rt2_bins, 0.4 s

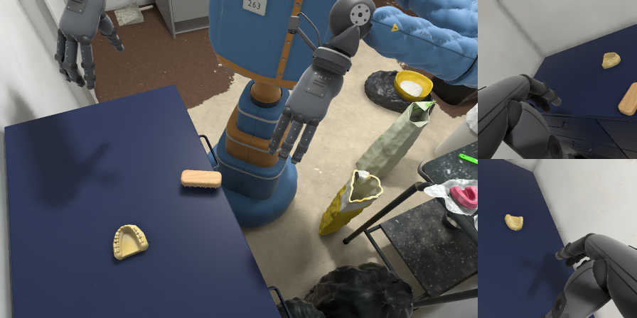R 474 -264 1206, 0 0 -100, 100 0 0, 96, tips 17 -13 122, 29 106 123, 6 107 125, -18 107 121. L 477 142 1184, 11 -5 -99, -99 9 -11, 82, tips 17 3 124, 28 -95 125, 6 -96 125, -17 -96 121. Camera 840 150 1632, -52 -14 -85, -36 93 7

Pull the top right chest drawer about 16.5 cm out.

0 128 128 128 128 128 128 0 128 128 128 128 128 128 128 128 128 128 128 128 103 97 87 113 85 96 128 128 117 128 127 141 128 128 140 128 129 140 128
